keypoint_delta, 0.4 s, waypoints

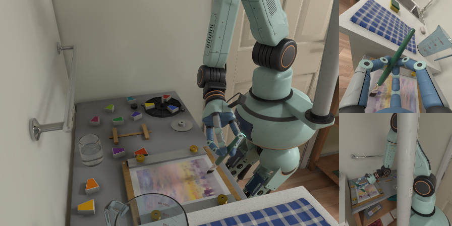R 146 439 536, 6 46 -89, -99 -9 -11, 7, tips 0 -18 147, 8 4 143, -6 5 143. Base. Camera 1425, 0 51 86, 100 0 0

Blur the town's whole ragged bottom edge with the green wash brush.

R480500571493499499507501500t500520489i498490496m500490497 B500500500
